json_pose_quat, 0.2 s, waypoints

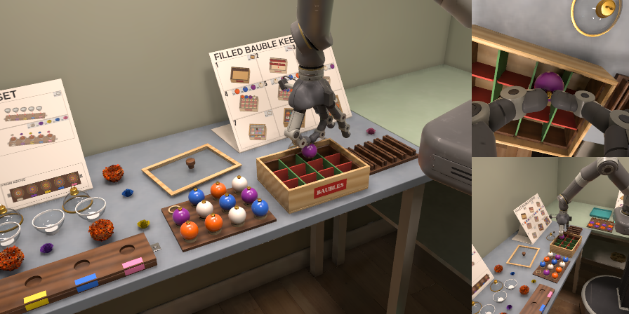R 520 41 891, 0 1 -100, 1 -100 -1, 2, tips 0 -15 158, 30 114 166, 0 11 160, -30 106 170. Base. Camera -213 811 1455, 70 -51 -49, -62 -78 -7
{"arm": {"position": [0.520, 0.041, 0.891], "rotation": [0.005, -1.000, -0.003, 0.002], "gripper": 0.002, "thumb": [0.000, -0.015, 0.158], "index": [0.030, 0.114, 0.166], "middle": [0.000, 0.011, 0.160], "ring": [-0.030, 0.106, 0.170]}, "base": [0.000, 0.000, 0.000]}

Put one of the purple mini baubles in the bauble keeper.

{"arm": {"position": [0.520, 0.041, 0.885], "rotation": [0.002, -1.000, 0.002, 0.004], "gripper": 0.000, "thumb": [0.000, -0.012, 0.156], "index": [0.030, 0.115, 0.165], "middle": [0.000, 0.006, 0.158]}}
